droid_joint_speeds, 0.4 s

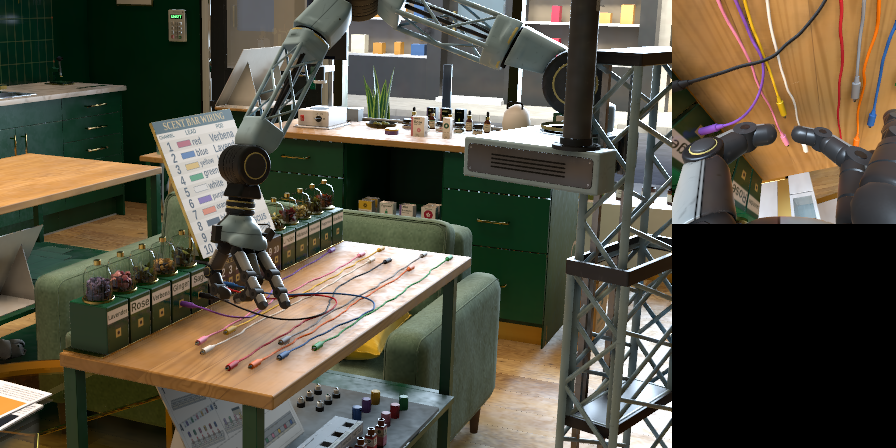R joints -27 64 31 96 -43 26 -98, 494 574 949, -6 19 -98, -100 3 7, 17, tips 0 -21 158, 30 124 157, 0 19 160, -30 124 157. Torso joints 753. Base. Camera -1015 1937 1569, 65 -73 -22, -74 -67 2

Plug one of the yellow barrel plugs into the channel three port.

[-0.01, 0.05, -0.01, -0.03, -0.02, -0.01, -0.02, 0.90, 0.000, 0.004, 0.000, 0.000, 0.000, 0.000, 0.000, -0.005, 0.000, 0.000, 0.000, 0.000, -0.001, 0.000, 0.000, 0.000]
